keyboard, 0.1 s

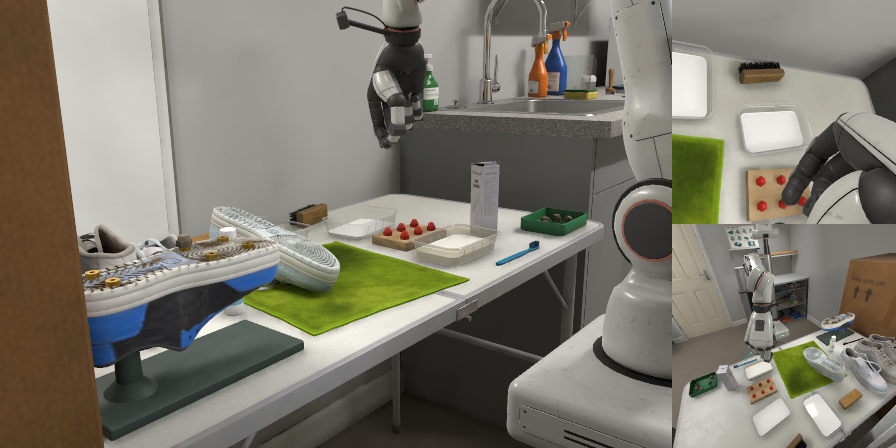R 100 165 1224, 8 95 -30, -16 31 94, 8, tips 25 45 155, 25 88 156, 9 61 105, -14 57 94, -31 55 85. Base. Camera 1072, -1 24 97, 100 3 0

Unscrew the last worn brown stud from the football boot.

> a22 s17 e1 l1
